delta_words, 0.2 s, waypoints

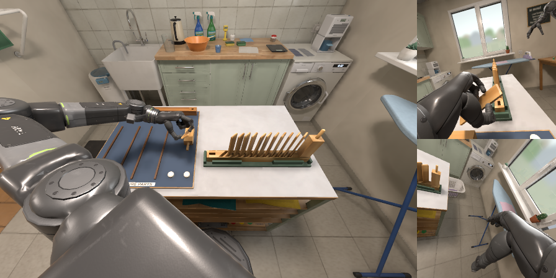R 541 218 -80, 0 100 0, 59 0 81, 96, tips 15 -12 123, 21 106 124, 4 106 125, -13 107 122, -28 104 102. L -89 413 383, 58 72 -38, -81 51 -28, 17, tips 17 -24 107, 17 -67 108, 6 -45 63, -10 -42 56, -22 -42 51. Base. Head 36 48. Camera 1412, -1 75 66, 100 1 0

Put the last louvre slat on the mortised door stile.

R right 0t500500500 L right 23 up 9 away 1 tipnear 9 ccw 4 tipright 2 close 15t500497499i500504498m500500500r500500500l500500500 B500500500 E501500
